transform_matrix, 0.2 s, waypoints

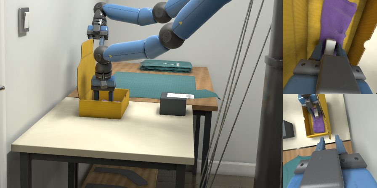R 666 -297 230, 0 58 -82, 100 -1 0, 36. L 581 -71 37, 0 -25 -97, -100 0 0, 48. Base. Camera 261 1841 510, 8 -97 -21, -99 -9 4
right matrix: 0.006 1.000 0.001 0.666 0.817 -0.006 0.576 -0.297 0.576 -0.003 -0.817 0.230; gripper: 0.036
left matrix: 0.005 -1.000 -0.002 0.581 -0.967 -0.004 -0.254 -0.071 0.254 0.003 -0.967 0.037; gripper: 0.048
base: 0.000 0.000 0.000

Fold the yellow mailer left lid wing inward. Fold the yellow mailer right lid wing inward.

right matrix: 0.006 1.000 0.001 0.666 0.818 -0.006 0.576 -0.297 0.576 -0.003 -0.818 0.230
left matrix: 0.006 -1.000 -0.002 0.581 -0.967 -0.005 -0.254 -0.070 0.254 0.004 -0.967 0.059
